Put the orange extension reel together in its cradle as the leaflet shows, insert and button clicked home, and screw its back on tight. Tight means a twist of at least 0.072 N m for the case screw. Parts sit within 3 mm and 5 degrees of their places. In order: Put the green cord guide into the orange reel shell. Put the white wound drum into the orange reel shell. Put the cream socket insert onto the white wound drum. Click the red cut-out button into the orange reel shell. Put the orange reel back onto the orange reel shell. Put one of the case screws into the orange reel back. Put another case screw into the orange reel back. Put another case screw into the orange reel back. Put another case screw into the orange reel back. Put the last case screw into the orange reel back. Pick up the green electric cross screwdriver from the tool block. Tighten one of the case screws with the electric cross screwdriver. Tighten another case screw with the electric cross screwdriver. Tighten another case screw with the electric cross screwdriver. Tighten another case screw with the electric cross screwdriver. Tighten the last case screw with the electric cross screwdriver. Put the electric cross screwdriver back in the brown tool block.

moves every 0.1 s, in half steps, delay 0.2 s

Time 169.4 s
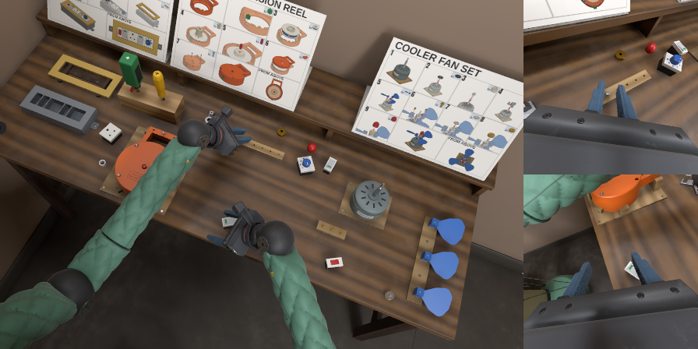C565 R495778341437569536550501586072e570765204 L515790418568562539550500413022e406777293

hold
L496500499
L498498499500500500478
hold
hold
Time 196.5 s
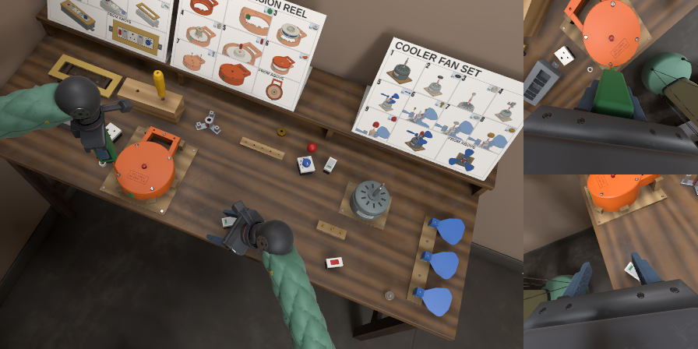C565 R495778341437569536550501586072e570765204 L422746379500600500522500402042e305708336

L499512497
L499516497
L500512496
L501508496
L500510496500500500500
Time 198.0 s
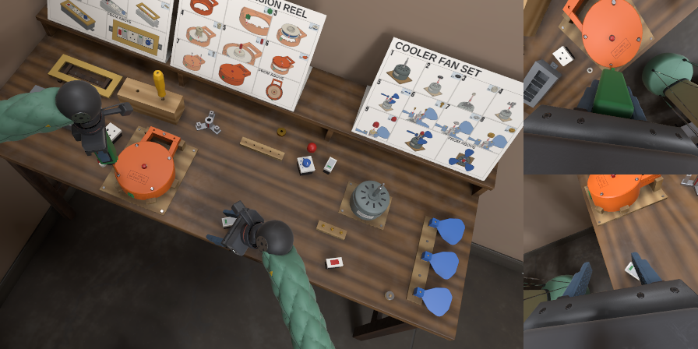C565 R495778341437569536550500586072e570765204 L422750379500600501522501402042e304709335

hold
hold
hold
hold
hold
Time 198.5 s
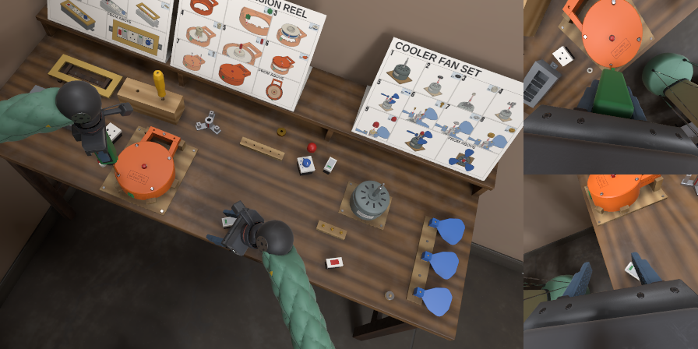C565 R495778341437569536550501586072e570765204 L422750379500600500522500402042e304709335

L500512496
hold
hold
hold
hold
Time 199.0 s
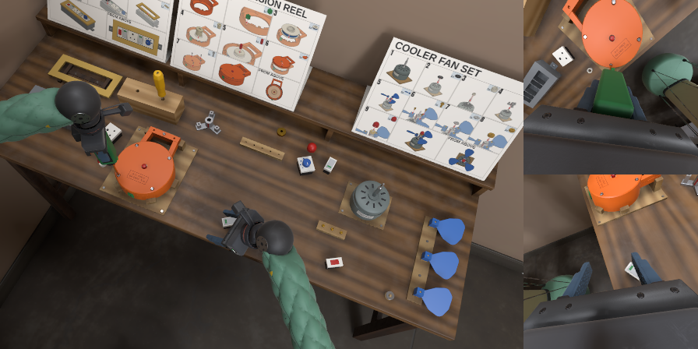C565 R495778341437569536550500586072e570765204 L422750379501600501522500402042e304709334

hold
hold
L502510494
hold
hold
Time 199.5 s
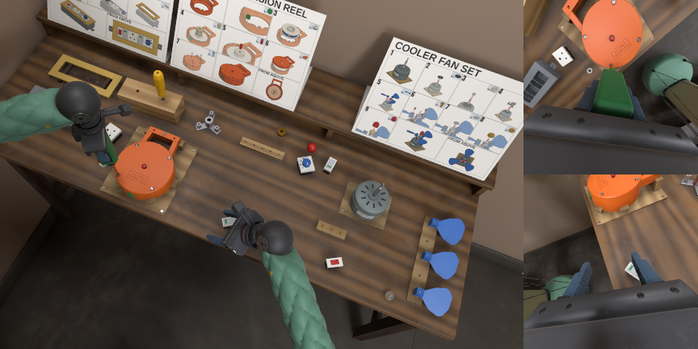C565 R495778341437569536550501586072e570765204 L422750379500600501522500402042e304709334

hold
hold
hold
hold
hold
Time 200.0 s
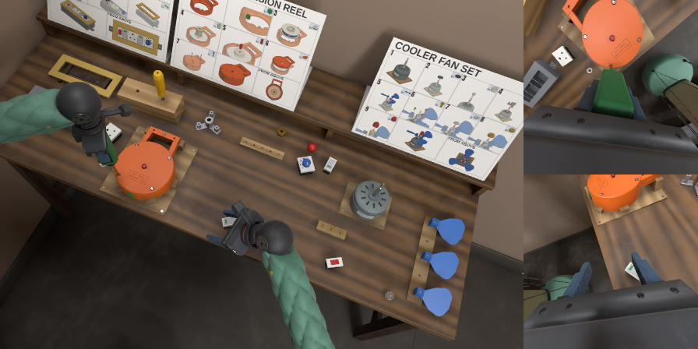C565 R495778341437569536550501586072e570765204 L422751379500600501523501403042e304710334

hold
hold
hold
hold
hold
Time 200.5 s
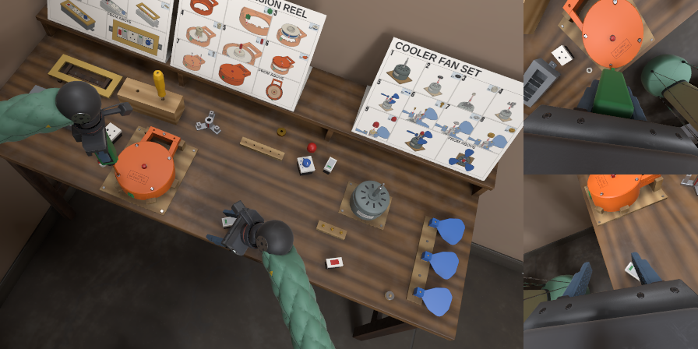C565 R495778341437569536550501586072e570765204 L422751379500600500524500403042e304710334

L501506496500502500500
L501504496500498500500
L501498496500496500500
L502490494500496500500
L512472492
L529456485
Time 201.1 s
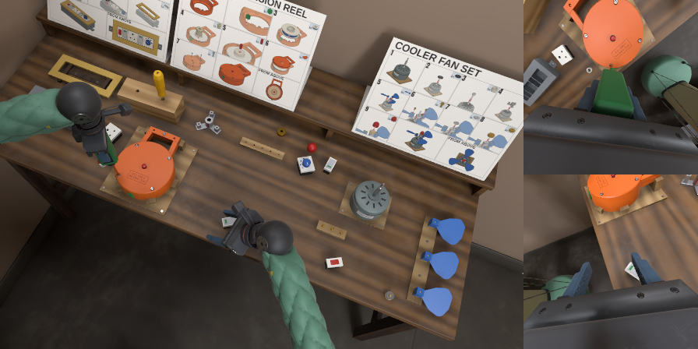C565 R495778341437569536550501586072e570765204 L422751379500600501526501403042e304710334

L562464472500504500500
L587486463499506502500
L594498461499506502500
L583500467500506500500
L558500477e549504523
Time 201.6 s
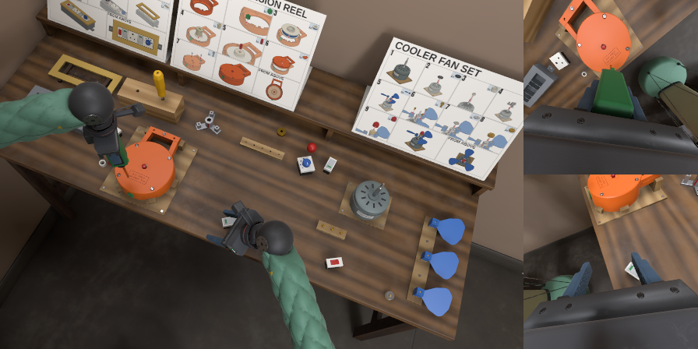C565 R495778341437569536550500586072e570765203 L436745373500600500524500403042e318713341

L539498481e534484524
L517496489e518484515
L507496494e514496508
Le507502503
hold
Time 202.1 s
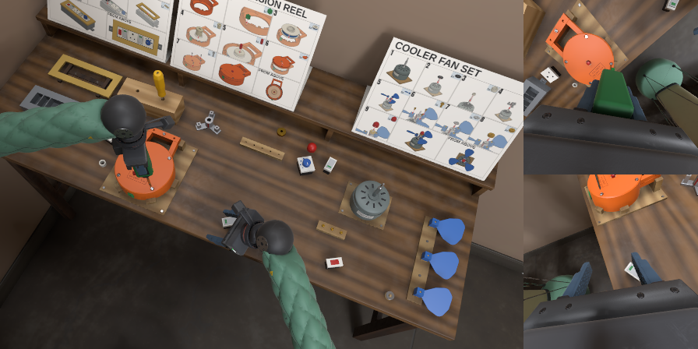C565 R495778341437569536550501586072e570765204 L447746369500600500522500402042e325711345

hold
L501504498
L501514498
L501516498
L501512498
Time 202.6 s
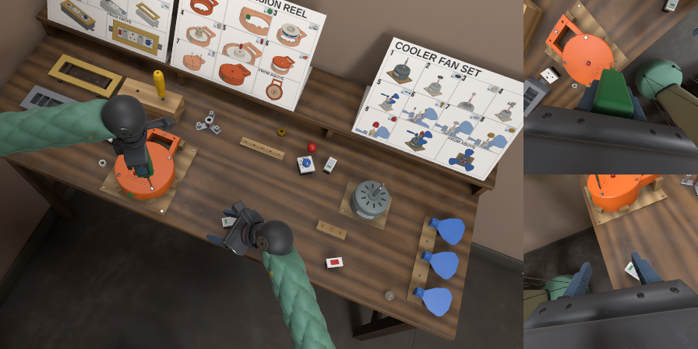C565 R495778341437569536550501586072e570765204 L447748369500600500522500402042e325712345

L501508498
L501512498
L501514498
hold
hold
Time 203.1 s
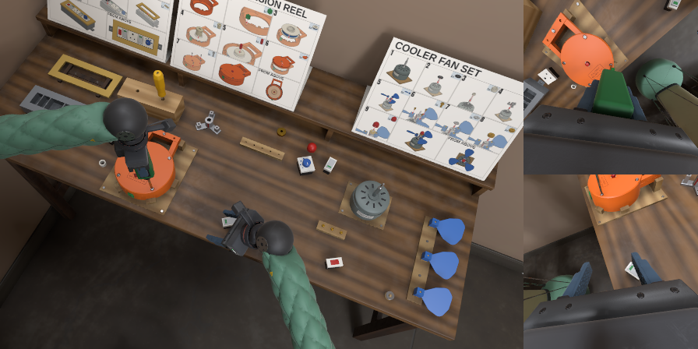C565 R495778341437569536550500586072e570765204 L447749369500600500522500402042e325713345

hold
hold
L499514497
hold
hold
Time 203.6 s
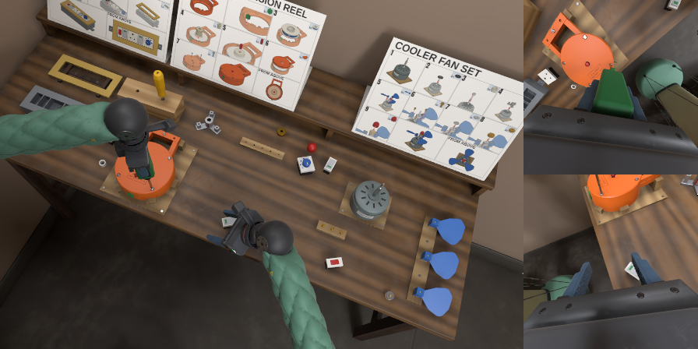C565 R495778341437569536550501586072e570765204 L447750369499600500522500402042e325713345

hold
L501514498
hold
hold
L499514497
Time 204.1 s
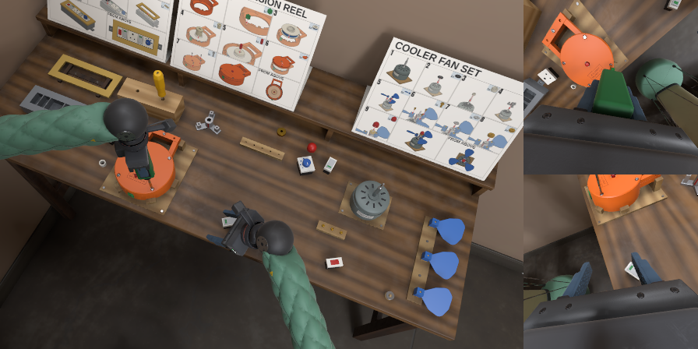C565 R495778341437569536550501586072e570765204 L447750369499600500522500402042e325713345

hold
hold
hold
hold
hold
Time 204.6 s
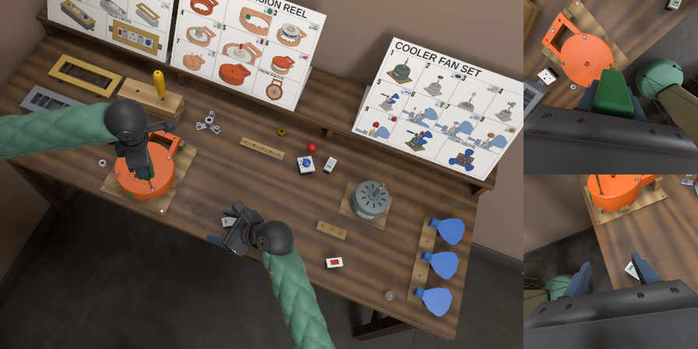C565 R495778341437569536550501586072e570765204 L447750369499600500522500402042e325713345

hold
hold
L501512498
hold
L499512497
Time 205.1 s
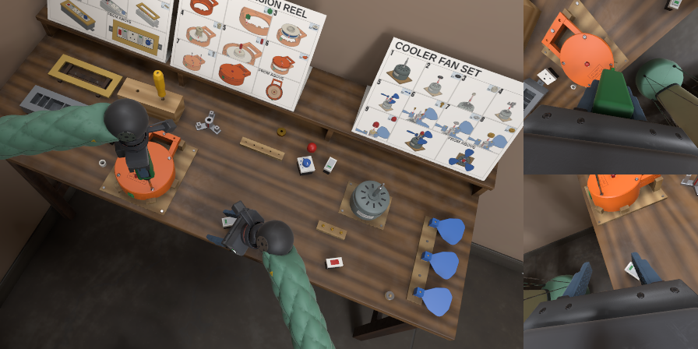C565 R495778341437569536550501586072e570765204 L447750369500600500522500402042e325713344

hold
L499510497
hold
hold
hold
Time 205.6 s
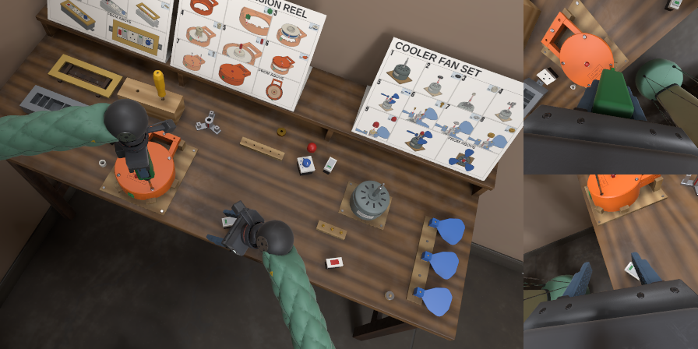C565 R495778341437569536550501586072e570765204 L447751369500600500522500403042e325713344

hold
hold
hold
hold
hold
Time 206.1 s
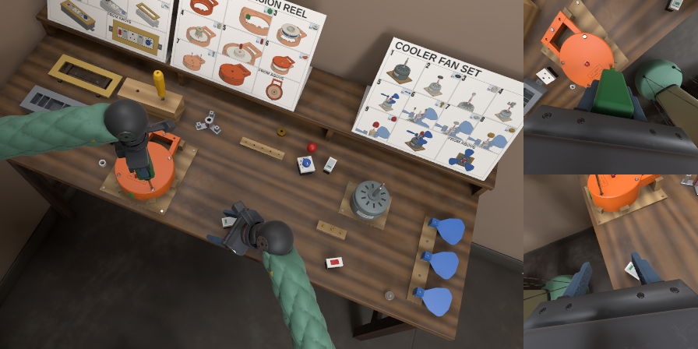C565 R495778341437569536550501586072e570765204 L447751369500600500523500403042e325713344

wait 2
L501508498501502498500
L501506498501498498500
L501500498501496498500
L500492500501494498500
L505474508
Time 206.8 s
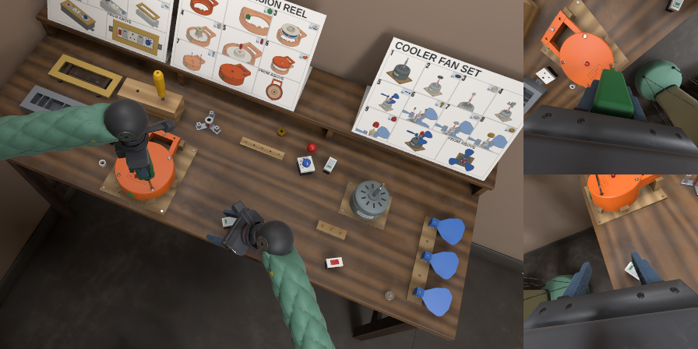C565 R495778341437569536550501586072e570765204 L447751369500600500525500403042e325713344

L512458526503500499500
L524464556502504501500
L533484581500506500500
L537496587500506500500
L533500577502506501500
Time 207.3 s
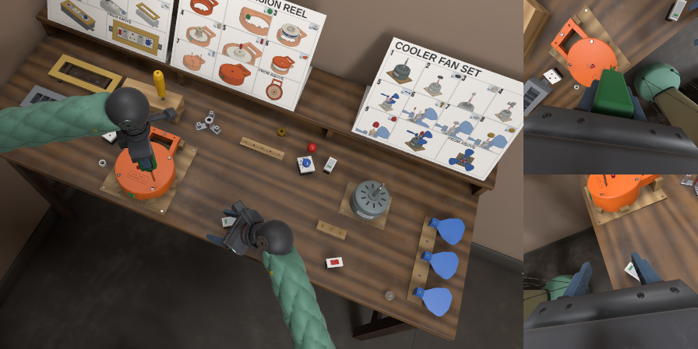C565 R495778341437569536550500586072e570765204 L450746378500600500525500403042e331711348

L525500557
L514500535
L507496515
hold
hold
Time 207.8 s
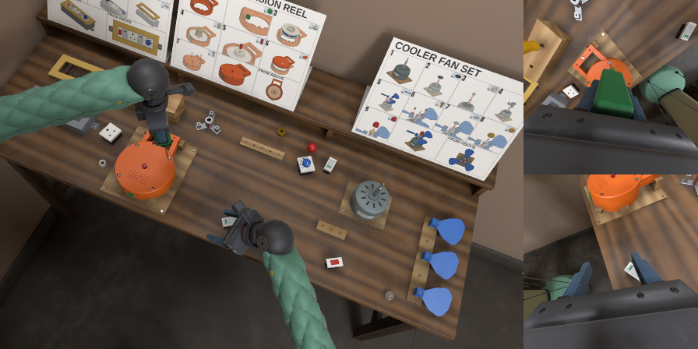C565 R495778341437569536550501586072e570765204 L457747394500600500522500402042e339709351

hold
hold
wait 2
L501496498
hold
hold
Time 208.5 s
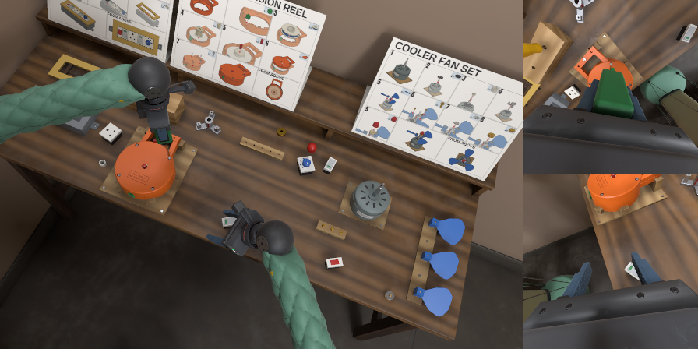C565 R495778341437569536550501586072e570765203 L457747394500600500522500402042e339709351

hold
L499502497
L499508497
L499512497500502500500
L499510497
L499510497
L499510497
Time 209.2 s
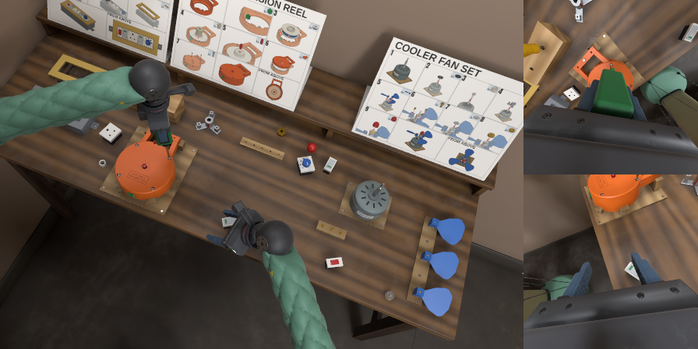C565 R495778341437569536550501586072e570765204 L457750394500600500521500402042e339710351

L501512498
L501512498
hold
L499512497
hold
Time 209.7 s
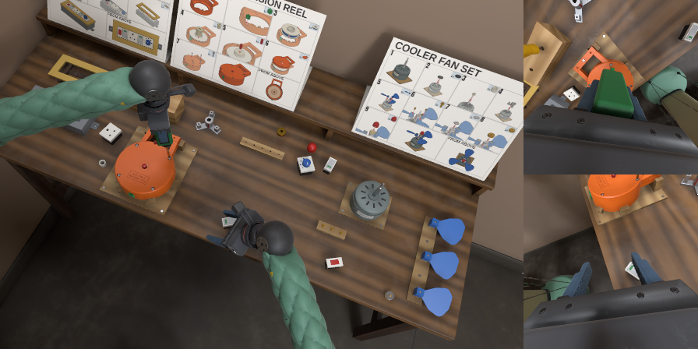C565 R495778341437569536550500586072e570765204 L457750394500600500521500402042e339710351

hold
hold
L499512497
hold
L499512497
